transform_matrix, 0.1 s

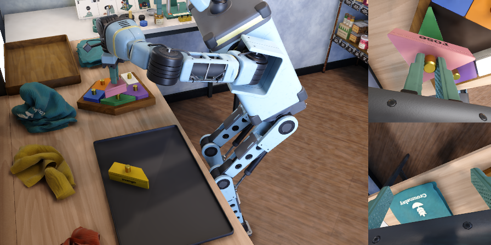R 324 -286 261, 0 0 -100, 0 100 0, 110. L 531 93 140, 0 0 -100, -28 -96 0, 16. Base. Camera 495 1389 909, -14 -78 -61, -99 17 1
right matrix: -1.000 0.000 0.001 0.324 0.000 1.000 -0.002 -0.286 -0.001 -0.002 -1.000 0.261; gripper: 0.110
left matrix: 0.959 -0.284 0.002 0.531 -0.285 -0.959 0.003 0.093 0.002 -0.004 -1.000 0.140; gripper: 0.016
base: 0.000 0.000 0.000

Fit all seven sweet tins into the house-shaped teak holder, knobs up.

right matrix: -1.000 0.000 0.001 0.324 0.000 1.000 0.000 -0.286 -0.001 0.000 -1.000 0.261
left matrix: 0.929 -0.370 0.004 0.546 -0.370 -0.929 -0.006 0.051 0.006 0.004 -1.000 0.134; gripper: 0.012
